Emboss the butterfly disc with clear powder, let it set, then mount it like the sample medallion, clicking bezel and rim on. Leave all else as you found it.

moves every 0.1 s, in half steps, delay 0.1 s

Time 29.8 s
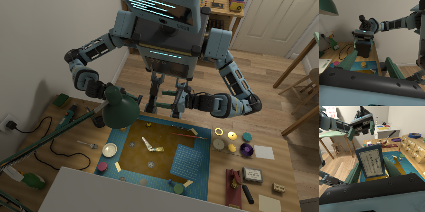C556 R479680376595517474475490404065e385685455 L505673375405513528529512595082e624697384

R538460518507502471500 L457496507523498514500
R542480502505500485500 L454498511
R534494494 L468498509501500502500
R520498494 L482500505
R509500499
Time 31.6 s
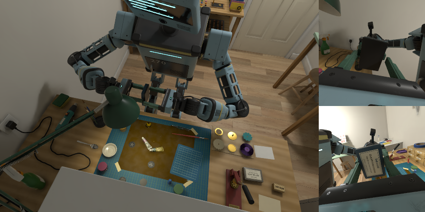C556 R489672379596500473473500404065e388689452 L490673379404500528528499596082e612703381

hold
L500500500500500500460
L500500500500500500460
L500500500500500500460
L500500500500500500490
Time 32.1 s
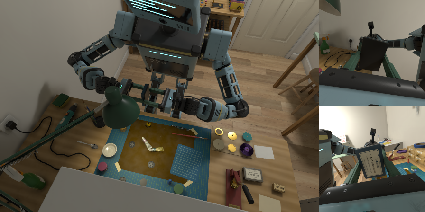C556 R489672379596500473473500404065e388689452 L490673379404500528528499596065e612703381

L500500500500500500490
L500500500500500500490
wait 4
R496500501 L504500499
R489500502 L511502498
R476500506 L524506494
R464500511 L535512491498500501500
R454500513e485488539 L540526488490500495500
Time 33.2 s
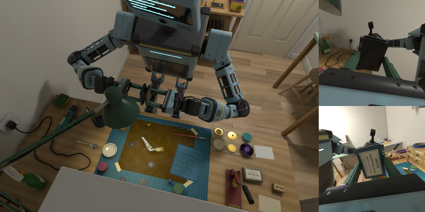C556 R485672380596500473473500404065e386688456 L494674378404500528528499596065e617704384

R449500514 L537542488477502486500
R460500512 L526558488458506475500
R474500508 L513570491441510464500
R487500502 L508576490432516458500
R496500501 L508580490428524456500
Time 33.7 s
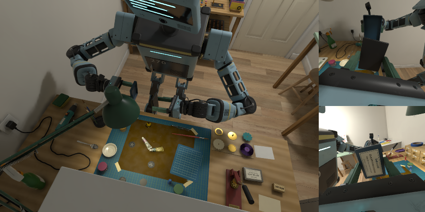C556 R474672383596500473473500404065e383686464 L501689376409531527536528589065e621695381

L508580490433530456500
L510576489436534453500e457460456
L510574489441542453500e447460456
L511574488444546451500
L514572488450550449500
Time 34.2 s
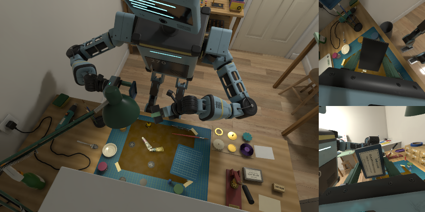C556 R474672383596500473473500404065e383686464 L504711373442580518577546543065e608686370

L514570488459554448500
L515566490466554448500
L513558491473550451500
L509542492480540463500
L506526494489526476500
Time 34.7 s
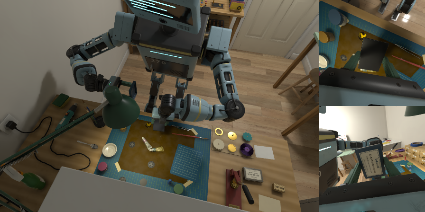C556 R474672383596500473473500404065e383686464 L507729370492600503599508486065e588680363

L503512498495512489500
L503504501498502497500
L501500502
hold
hold
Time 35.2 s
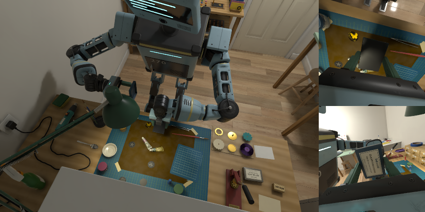C556 R474672383596500473473500404065e383686464 L508731369500600500598500478065e585679363

L488502508
L473504517
L453508531
L438514540
L440522539
